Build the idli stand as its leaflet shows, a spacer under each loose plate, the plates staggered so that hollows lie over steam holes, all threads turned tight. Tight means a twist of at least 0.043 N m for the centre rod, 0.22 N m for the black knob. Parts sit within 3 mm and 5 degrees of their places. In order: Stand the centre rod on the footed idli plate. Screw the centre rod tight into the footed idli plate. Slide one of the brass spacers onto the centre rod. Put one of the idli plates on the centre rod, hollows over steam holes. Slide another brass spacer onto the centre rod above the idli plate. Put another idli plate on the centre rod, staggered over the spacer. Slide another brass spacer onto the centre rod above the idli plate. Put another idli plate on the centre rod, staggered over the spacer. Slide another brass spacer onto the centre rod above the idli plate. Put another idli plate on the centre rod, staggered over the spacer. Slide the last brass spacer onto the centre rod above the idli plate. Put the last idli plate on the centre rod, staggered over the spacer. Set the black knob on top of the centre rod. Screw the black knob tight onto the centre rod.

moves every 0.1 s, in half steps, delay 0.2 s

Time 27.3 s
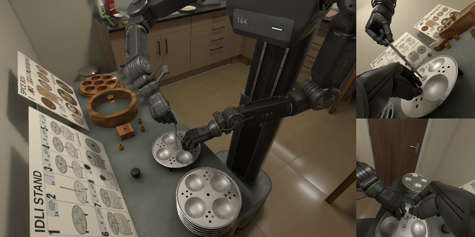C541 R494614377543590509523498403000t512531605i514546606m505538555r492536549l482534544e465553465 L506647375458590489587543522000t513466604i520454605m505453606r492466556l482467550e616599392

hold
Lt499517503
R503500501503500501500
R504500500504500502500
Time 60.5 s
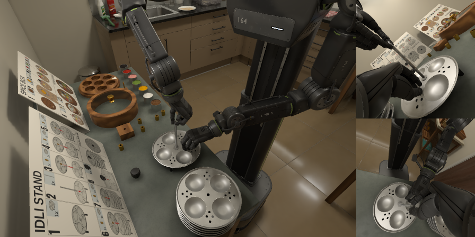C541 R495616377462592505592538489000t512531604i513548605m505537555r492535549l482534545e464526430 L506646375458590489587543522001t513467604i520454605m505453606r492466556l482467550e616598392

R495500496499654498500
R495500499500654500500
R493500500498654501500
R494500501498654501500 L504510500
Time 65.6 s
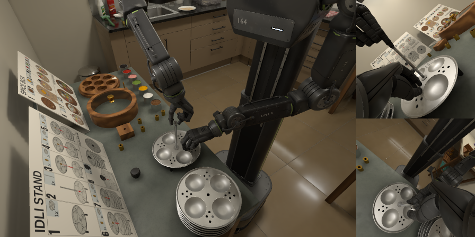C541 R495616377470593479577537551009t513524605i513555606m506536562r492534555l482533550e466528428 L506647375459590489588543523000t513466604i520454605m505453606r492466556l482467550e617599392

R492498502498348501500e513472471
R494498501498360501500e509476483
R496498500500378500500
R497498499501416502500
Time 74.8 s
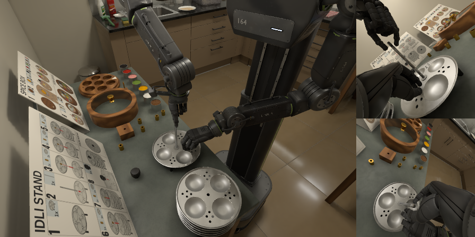C541 R495616377509593463479538590010t513524604i513556605m506537562r492534556l482533550e468524423 L506647375459590489588543523001t513467604i520454605m505453606r492466556l482467550e617599392

hold
Lt499516503
hold
hold
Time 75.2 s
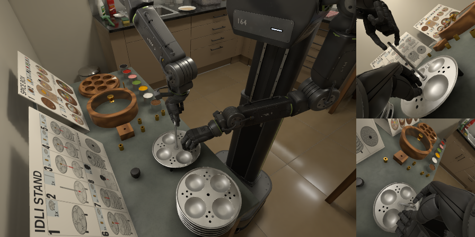C541 R495616377515593466461537584010t513524604i513556605m506537562r492534556l482533550e468523422 L506646375458590489588543522001t513467604i520454605m505453606r492466556l482467550e617599392

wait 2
R502500499499502498500t500504500i500496500
R500500500
Rt500504500i500496500
Rt500504500i501496500
Ri501496500
Rt500504500i501496500
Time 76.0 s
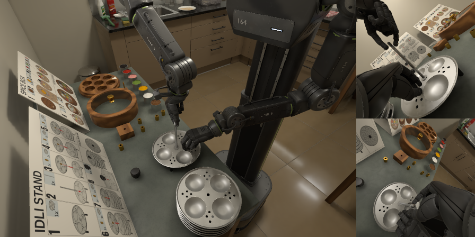C541 R495616377516593466462538584004t513527604i513552605m506537562r492534556l482533550e468523423 L506646375458590489587543522001t513467604i520454605m505453606r492466556l482467550e617599392

Rt500504500i500501500
R502498499500506500500t500502499i500497499
R504500500500528500500t501506498i501493498m500500498r500500498l500500498
R505500501500558500500t500505498m500500497
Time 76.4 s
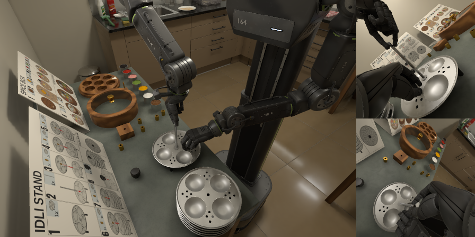C541 R495616377516593466462538584001t513530605i514550606m506537562r492534556l482533550e468523423 L506646375458590489587543522001t513467604i520454605m505453606r492466556l482467550e617599392

R507500500500594500500i501492498r500500497e497512507 Lt499515503
R509500499502622499500m500500497l501500498
R511500498502640499500t501506498i500494498r500500498e496516509
R510500497502648499500m500500497r500500498l501500498e493518516 Lt500515503
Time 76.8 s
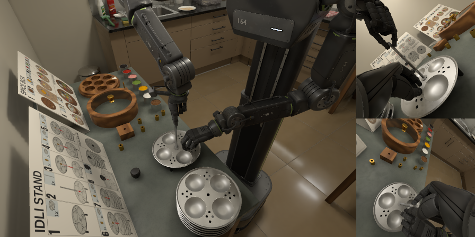C541 R495616377503593462492538592000t512531604i514549605m506537560r492533553l482533548e468525423 L506646375459590489588543522001t512467604i520454605m505453606r492466556l482467550e617599392

R509500495502652499500e490514522
R506500494502652499500e490510522 L504510500t500514503
R505498492502652499500i501494498m500500498r500501498l500501499e487504529
R505498492500652500500e487498529
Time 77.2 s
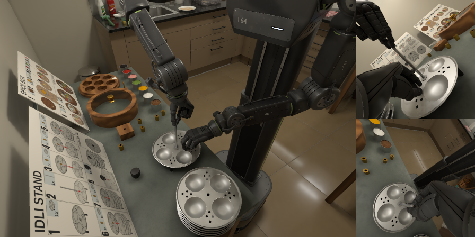C541 R495616377475593472561537570000t512531604i513548605m506537557r492533551l483533546e467527426 L506646375458590489587543522001t513467604i520454605m505453606r492466556l482467550e616598392

R502500492500652500500e486496532
R500500493499652498500
R499500491499652498500e490482522
R498500492499652498500
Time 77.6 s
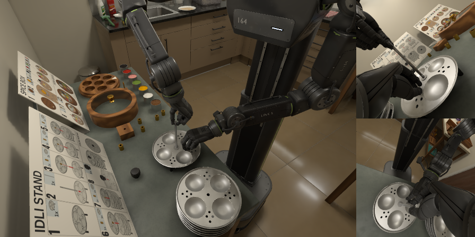C541 R495616377462593500593538501000t512531604i513548605m506537555r492534549l482534545e465527429 L506647375458590489587543522000t513466604i520454605m505453606r492466556l482467550e617599392

R497500495501652497500 Lt499515503
R495498496501652497500 Lt499516503
R495498496499652498500
R495500499500652500500
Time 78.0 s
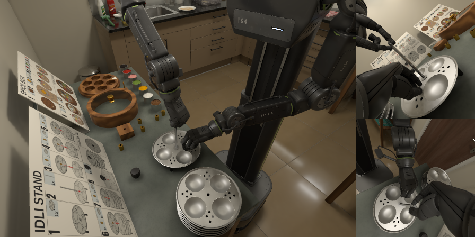C541 R495616377474593528563538432000t512531604i513548605m506537555r492534549l482534545e464525433 L506647375458590489587543522000t513466604i520454605m505453606r492466556l482467550e617599392

R495500499500654500500e495526519
R494500501500654500500
R495500503500654500500e498532513
R493500504500654500500t503506498r499501499l500501499
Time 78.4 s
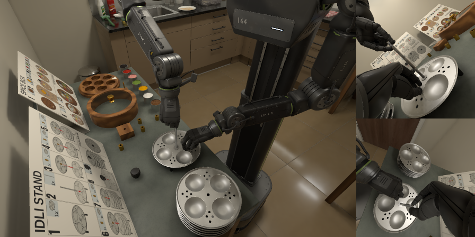C541 R495616377504592538492538408000t512531604i513548605m506537555r492534549l482534545e462527436 L506646375459590489588543522000t513466604i520454605m505453606r492466556l482467550e617599392

R494500506501654502500e505534497 Lt499517503
R497500507501652502500e509524483
R500500507501640502500e510494466
R501500506501620502500t505507498i500496498e510476459
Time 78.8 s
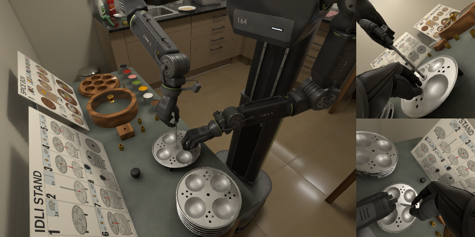C541 R494616377531592523427538444000t510530604i514548605m506537555r491535549l482535544e462532438 L506646375459590489588543522000t513466604i520454605m505453606r492466556l482467550e617599392

R501500506503582501500 Lt499517503
R500500504503546501500t504505499i500497499
Rt502503500i500498500m500500501r500500501l500499501 L503510501
Rt500502500 Lt498517503
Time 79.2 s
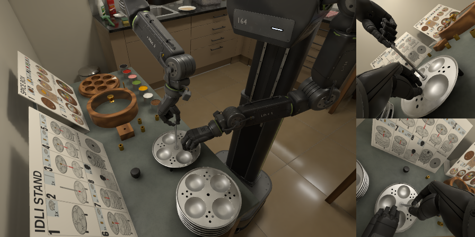C541 R495616377538592501408538496000t514532604i514548604m506537555r491535549l482535544e464531433 L506646375458590489587543523000t513466604i520454605m505453606r492466556l482467550e617599392

Rt500504499i500497499m500500502
Rt500505498m500500501 L503508501t498517503
R504500502t500506498i501496499
Rm500500499
Rt499504499i500497499
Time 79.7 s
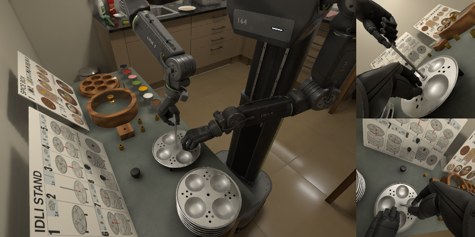C541 R494616377538593499407538502000t515531604i514547605m506537556r491535550l481534545e464530432 L506646375458590489587543523001t513467604i520454605m505453606r492466556l482467550e617599392

Rt500501500i500499500 Lt497517502
Rt500499500i499501500m500500501
Rt500499500i500501500
Rt500498500i500502500
Rt500497500i500503500
Rt499493500i499507500m500500501r500500501l500500501 Lt498516503
Ri499508500m500499503r500499502 L504510500
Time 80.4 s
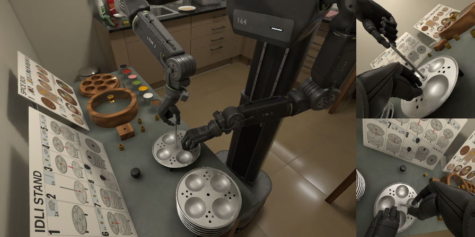C541 R494616377538593499407538502002t515529605i514549605m506537557r491535550l481534545e464530432 L506646375458590489588543522001t513467604i520454605m505453606r492466556l482467550e616599392

Rt499495500i499505500r500498503l500500502
Rt499498500m499499503
R502498499r500499502
R500492500m500500502r500500502l501500501
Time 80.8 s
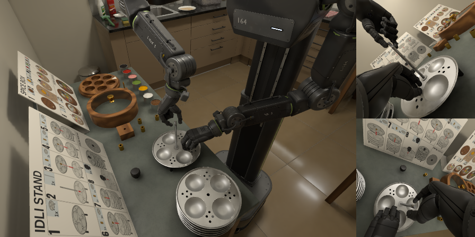C541 R495616377538593499407538501011t514522605i513557605m506536560r491533552l481534547e464530432 L506646375458590489587543522001t513467604i520454605m505453606r492466556l482467550e616599392

R500480500e499480498
R500460500m500501501l500500501e499450494
R502438499m500501501r500501501l500500501e500434496
R503422501e500424500
R503416501r500501501e504414500 Lt499516503
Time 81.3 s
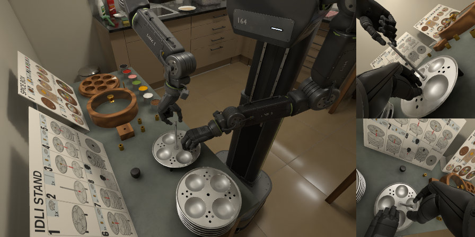C541 R494614377538593499407538501012t513522605i513557605m506536562r491533554l482534548e464528432 L506646375458590489587543522001t513467604i520454605m505453606r492466556l482467550e616599392

R503436501
hold
Rl500499501
hold
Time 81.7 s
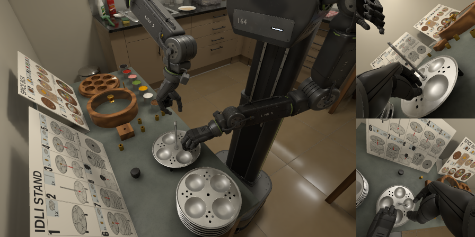C541 R495602377538593499407538501012t513522605i513557605m506537562r491534555l482534549e464515432 L506646375458590489587543523001t513467604i520454605m505453606r492466556l482467550e617599392

R500498500
Rl501500501
hold
Rt499496501i500505502m499500504r500500501
Rt499487502i501515502m499501517r500498510l501498504
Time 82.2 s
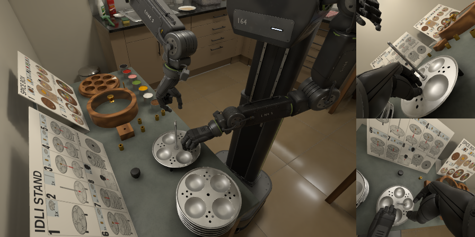C541 R495600377538593499407538501012t513522605i513557605m506537562r491534555l482533550e464513432 L506646375458590489587543522001t513467604i520454605m505453606r492466556l482467550e617599392

Rt499476500i501524500m498519535r499507532l501500521
Rt500473498i503524498m498546537r497535545l497519538
Rt501480497m499545524r498554534l492548533
Ri504509498m500531507r499548514l493549515
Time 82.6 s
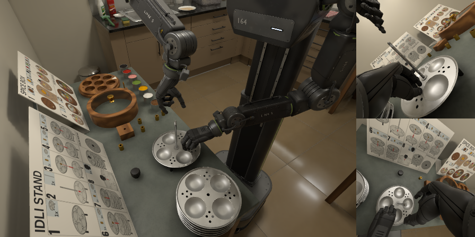C541 R495600377538593499407538501043t512505606i513576607m504545590r491534578l484531564e464513432 L506646375458590489587543522001t513467604i520454605m505453606r492466556l482467550e617599392

Rt500496499m500516500r501522501l498533499 Lt499516503
Rr500510498l500516494
Rr500504499
R501500502497498499500t500507501i500497501m500496500r500500499l500494503 Lt499515503
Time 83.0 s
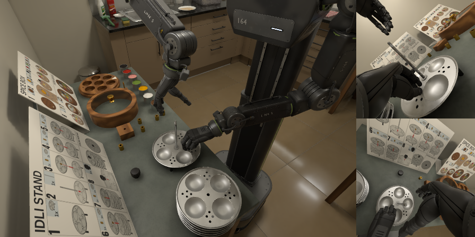C541 R495600377538593499407538501081t513490603i517589604m503587605r490586603l476582589e464513432 L506646375458590489587543522001t513467604i520454605m505453606r492466556l482467550e617599392

R498500504484494496500t500511501i500492501m500490500r500492500l501493504
R493502509466488490500t500513501i500488501m500488500r500488500l501493503
R485506514446482484500t500512500i500488500m500488500r500489500l501492502
R477514521430476477500t500512500i500489500m500488500r500489500l500489501e466566665 Lt498516503
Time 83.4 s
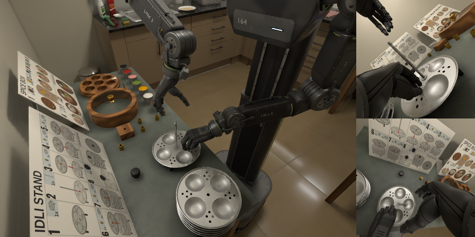C541 R494600377539592496408539498072t513498605i518583606m503582605r490584602l477579590e464514433 L506646375458590489587543523000t513466604i520454605m505453606r492466556l482467550e617599392

R471522525419472474500t500512500i500489500m500488500r500489500l499489500
R466528530412470474500t500512500i500489500m500488500r500488500l499492499
R463534532410470475500t500504500i500489500m500495500r500489500l499499499
R463540532407470474500t500503500i500495500m500495500r500495500l500497500
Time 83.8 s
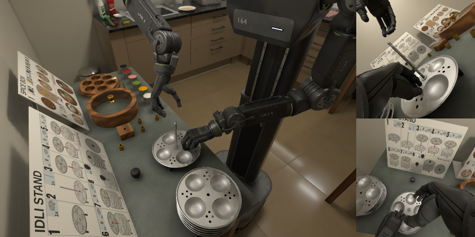C541 R491602378552580470415545471042t513513605i518568606m503567605r490569602l477565592e459522455 L506646375458590489588543522001t513467604i520454605m505453606r492466556l482467550e616599392

R463546532409468473500t500499500i500499500m500499500r500496500
R462552534412468474500t500505499i500498499m500498499
R465554535417470475500t500502500i500498500m500498500
R468554533423474476500t500503500i500498500m500499500
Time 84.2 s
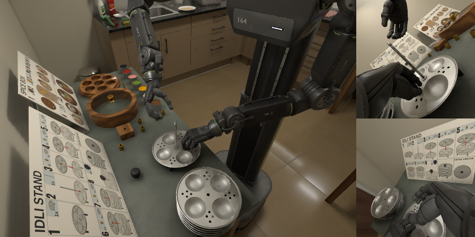C541 R486607380570549448430533437033t513516605i518561606m503562605r489561602l477562592e462537479 L506646375459590489588543522001t512467604i520454605m505453606r492466556l482467550e616599392

R477548523432480480500t500505499i500497500m500498500
R488544514443484483500t500501500i500499500m500499500
R500542504457490486500t500499500i500501500
R511540496470494490500
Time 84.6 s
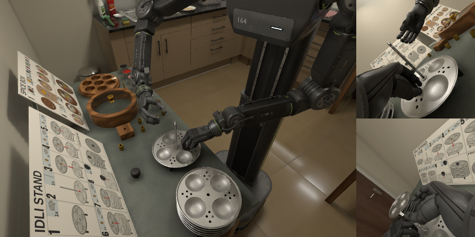C541 R481614385582517446444512418025t513521604i518558605m503560605r489560602l477562592e470556482 L506646375459590489588543522001t512467604i520454605m505453606r492466556l482467550e616599392

R533536480483496494500i500501500
R550528470
R557518466
R553510468
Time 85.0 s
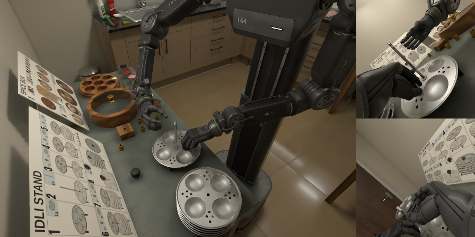C541 R484620384585504448448501415027t513519604i518559605m503559605r489560602l477562592e475567475 L506646375459590489588543522001t512467604i520454605m505453606r492466556l482467550e616599392

R545504473
R534502479
R527500484
R519500489
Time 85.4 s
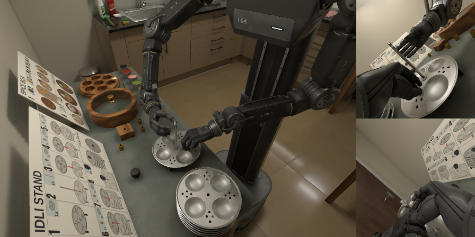C541 R491622379585503448448500415027t513519604i518559605m503559605r489560602l477562592e477571472 L506646375458590489587543522001t512467604i520454605m505453606r492466556l482467550e616599392

R512500493 Lt500516503
hold
hold
hold
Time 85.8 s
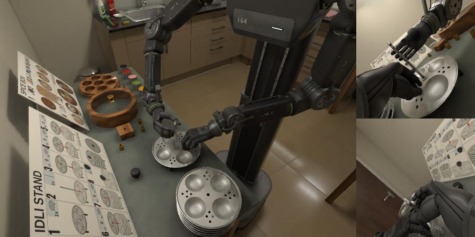C541 R494622377585503448448500415027t513519604i518559605m503559605r489560602l477562592e478572472 L506646375458590489587543522001t513467604i520454605m505453606r492466556l482467550e616599392

R502498499
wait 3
Rt500502500i500497500m500498500r500497500l500497500
R503500501t500504500i500495500m500495500r500494500l500495500
R503500501501500502500t500504500i500495500l500495500
Rt500504500i500495500m500495500r500494500l500495500
